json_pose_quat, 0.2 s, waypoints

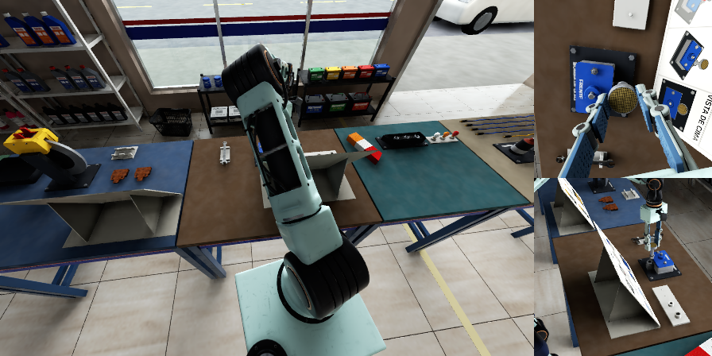R 621 -125 161, -1 0 -100, -98 -21 1, 40. Camera -9 114 726, 58 -17 -79, -29 -96 0
{"arm": {"position": [0.621, -0.125, 0.161], "rotation": [0.003, 0.779, -0.627, -0.003], "gripper": 0.040}}

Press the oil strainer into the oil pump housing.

{"arm": {"position": [0.625, -0.103, 0.142], "rotation": [0.001, 0.779, -0.627, -0.005], "gripper": 0.031}}
